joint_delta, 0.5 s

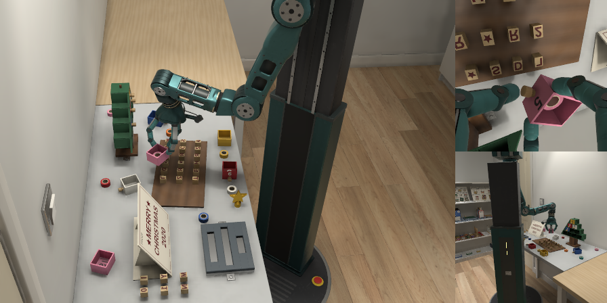R joints 68 11 92 -20 -110 -73, 228 -331 131, 33 1 -94, 94 0 33, 45, tips 0 -23 149, 30 18 152, -30 17 152. Torso joints 823. Base. Camera 1218 556 1228, -64 -41 -64, -57 82 4

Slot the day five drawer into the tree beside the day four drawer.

R656601364520488683485t500500500i486492495m514492495 B500500500
